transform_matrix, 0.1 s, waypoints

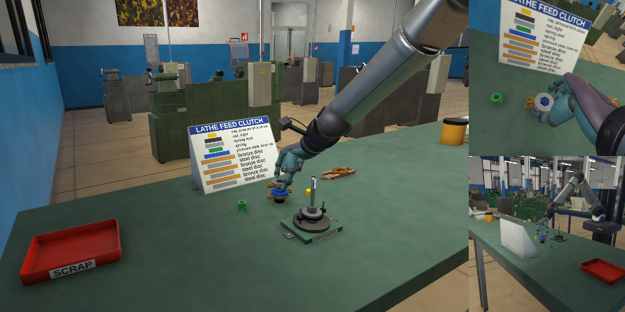R 639 -117 62, 14 29 -95, 93 -37 3, 29, tips 16 16 124, 15 76 125, 6 45 63, -10 43 56, -22 42 51. Base. Camera 73 385 395, 80 -50 -32, -54 -84 -3
matrix: 0.341 0.930 0.140 0.639 0.883 -0.368 0.290 -0.117 0.322 0.025 -0.947 0.062; gripper: 0.029; thumb: 0.016 0.016 0.124; index: 0.015 0.076 0.125; middle: 0.006 0.045 0.063; ring: -0.010 0.043 0.056; little: -0.022 0.042 0.051
base: 0.000 0.000 0.000

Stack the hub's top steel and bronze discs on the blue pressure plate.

matrix: 0.341 0.929 0.142 0.640 0.883 -0.369 0.291 -0.117 0.322 0.026 -0.946 0.055; gripper: 0.014; thumb: 0.016 0.036 0.121; index: 0.017 0.056 0.121; middle: 0.006 0.045 0.062; little: -0.021 0.041 0.052
base: 0.000 0.000 0.001
